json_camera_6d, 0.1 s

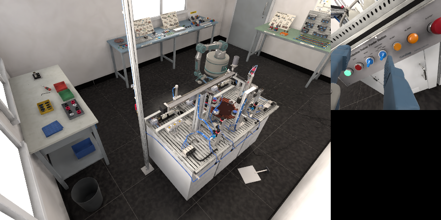R 618 -370 2629, 59 72 -36, -68 69 27, 78. Base. Camera 2240, 0 -73 -68
{"arm": {"position": [0.618, -0.370, 2.629], "rotation": [-0.439, -0.082, -0.895, -0.677, 0.685, 0.270], "gripper": 0.078}, "base": [0.000, 0.000, 0.000]}

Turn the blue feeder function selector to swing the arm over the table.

{"arm": {"position": [0.599, -0.394, 2.641], "rotation": [-0.439, -0.079, -0.895, -0.676, 0.685, 0.271], "gripper": 0.087}, "base": [0.000, 0.000, 0.000]}
